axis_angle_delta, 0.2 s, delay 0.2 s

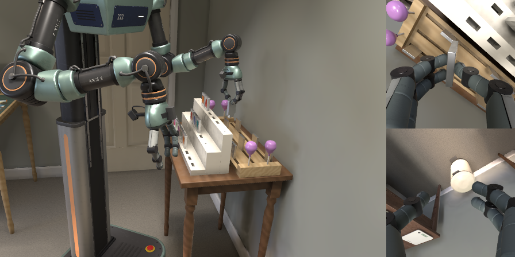R 411 -338 265, 21 0 -98, 0 100 0, 56, tips 0 -37 145, 12 36 146, -12 36 146. L 457 253 271, 12 -4 -99, -92 37 -13, 5, tips 0 12 145, 12 -10 147, -12 -11 146. Base. Camera 692 -994 630, -28 89 -37, 94 33 6

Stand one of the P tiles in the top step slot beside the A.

right position: 0.0 0.0 0.0; rotation: -0.97 0.10 -0.22 0.1; gripper: 5.7; thumb: 0.0 0.0 0.0; index: 0.0 0.0 0.0; middle: 0.0 0.0 0.0
left position: -5.9 5.5 1.2; rotation: 0.01 0.01 1.00 43.8; gripper: 0.0; thumb: 0.0 -1.0 -0.4; index: 0.0 0.8 -0.4; middle: 0.0 0.7 -0.3
base: 0.0 0.0 0.0
